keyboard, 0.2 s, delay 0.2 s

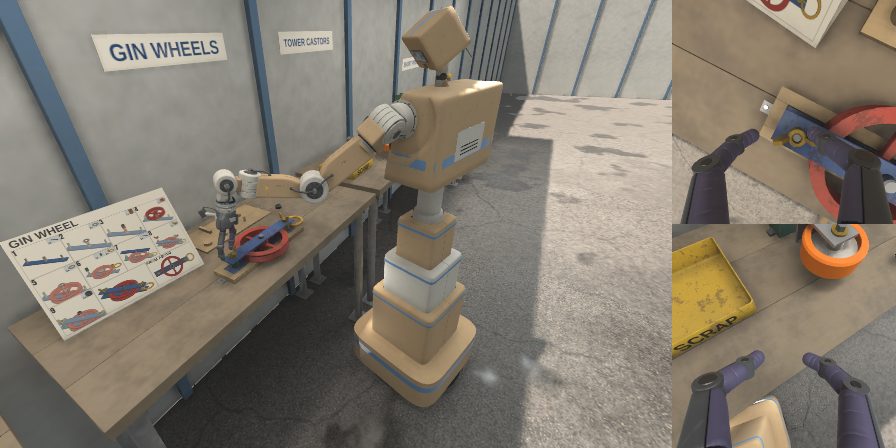R 315 539 1748, -22 84 50, 92 0 40, 43, tips 0 -31 146, 0 29 146. L -381 592 852, -15 98 -12, 4 13 99, 55, tips 0 35 146, 0 -37 146. Base. Camera 678, -2 51 86, 100 4 0

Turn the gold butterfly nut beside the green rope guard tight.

L> a1 f1 z4 thumb 0 1 0
